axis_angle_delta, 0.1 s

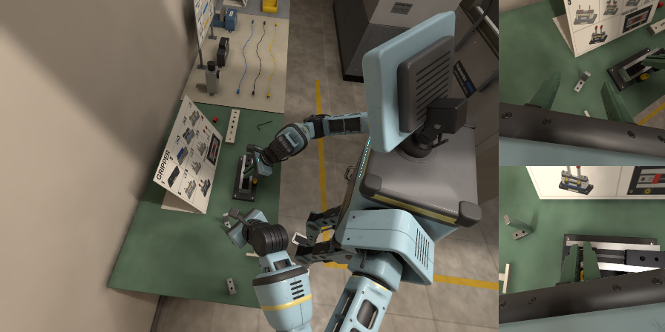R 465 85 129, 47 32 -82, 56 -83 0, 6. L 409 317 236, 62 -24 -74, -36 -93 0, 62. Base. Camera 290 547 984, 18 -50 -85, -90 -43 6

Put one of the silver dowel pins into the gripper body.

right position: -0.4 0.4 -0.6; rotation: 0.44 0.41 0.80 0.2; gripper: 0.0
left position: 0.0 0.0 0.0
base: 0.0 0.0 0.0
